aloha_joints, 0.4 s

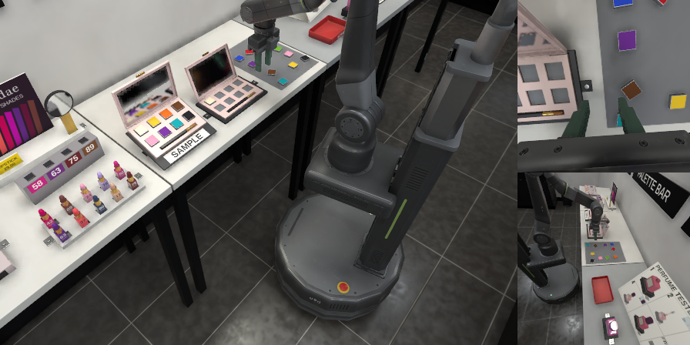R joints 7 19 97 0 64 6, 442 -114 928, 0 0 -100, -23 -97 0, 41. Torso joints 353. Camera -49 921 1708, 28 -58 -77, -89 -45 1
[0.126, 0.331, 1.700, 0.002, 1.109, 0.108, 0.37, 0.353]

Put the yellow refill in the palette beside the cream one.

[0.370, 0.326, 1.713, 0.002, 1.103, -0.144, 0.37, 0.353]
